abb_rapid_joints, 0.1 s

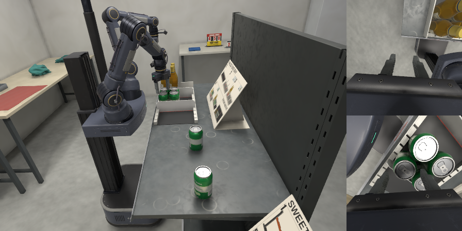R joints -34 36 21 110 -30 56 -60, 298 62 141, 0 0 -100, 71 70 0, 74. L joints 32 -13 -10 102 -17 78 -40, 228 473 275, 0 0 -100, 1 -100 0, 40. Torso joints 575. Base. Camera 442 -1154 652, -6 86 -50, 100 3 -7
T_ROB_R: MoveAbsJ [-34.0,36.4,21.3,110.0,-29.8,56.3,-60.0], vmax, fine, tool0;
T_ROB_R: g_MoveTo 73.8;
T_ROB_L: MoveAbsJ [32.0,-13.3,-10.0,102.4,-17.4,77.5,-39.7], vmax, fine, tool0;
T_ROB_L: g_MoveTo 40.4;
Set_torso [575.5];
Set_base [0.0,0.0,0.0];

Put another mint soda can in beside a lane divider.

T_ROB_R: MoveAbsJ [-34.2,33.3,19.7,110.4,-28.4,57.8,-55.0], vmax, fine, tool0;
Set_base [0.0,-0.1,0.0];
